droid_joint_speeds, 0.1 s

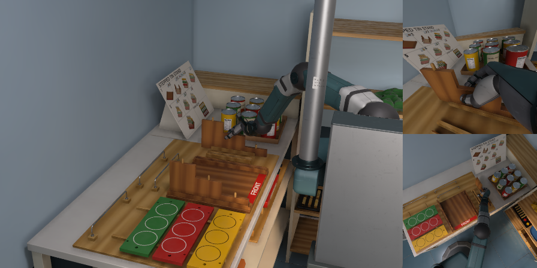R joints -46 77 68 -25 64, 572 581 86, 0 77 -63, 100 0 0, 18, tips 15 29 124, 21 63 125, 4 62 125. Torso joints 805. Base. Camera -1319 62 969, 86 29 -41, 33 -94 1

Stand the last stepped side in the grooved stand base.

[0.00, 0.00, 0.00, 0.00, 0.00, 0.89, 0.000, 0.012, 0.000, 0.000, -0.016, 0.000, 0.000, -0.016, -0.001, 0.000, 0.000, 0.000, 0.00]
